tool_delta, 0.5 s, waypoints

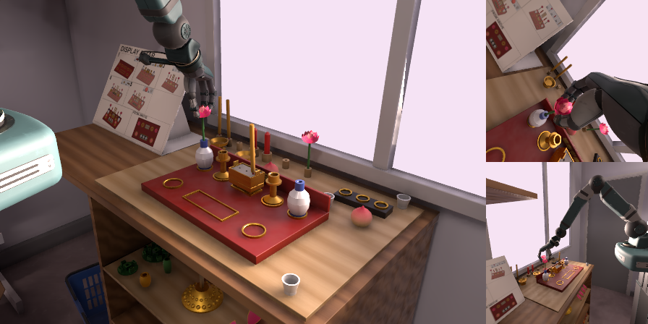R -101 318 998, 6 100 -1, 41 -2 91, 33, tips 15 23 124, 24 71 125, 6 71 125. Base. Camera 509, 0 42 91, 100 -1 0

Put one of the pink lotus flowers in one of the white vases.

R501500508500500500485t500502499i500499500m500498499 B500500500
